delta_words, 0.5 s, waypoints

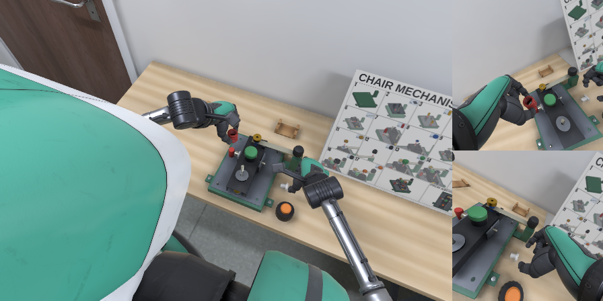R 181 788 403, -22 97 10, 41 0 91, 22, tips 15 21 125, 15 72 125, 6 43 74, -10 40 66, -21 39 60. L 9 685 488, 24 97 -10, -40 0 -91, 13, tips 15 -29 124, 16 -68 125, 7 -45 63, -10 -43 56, -22 -42 51. Base. Camera 1664, -1 84 54, 100 1 0

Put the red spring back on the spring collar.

R right 0 close 1t500500499i500500500m499500500r500500500l500501500 L right 25 down 7 near 71 tipaway 0 close 13t503490497i501511497m500500500r500501500l500500500 B500500500
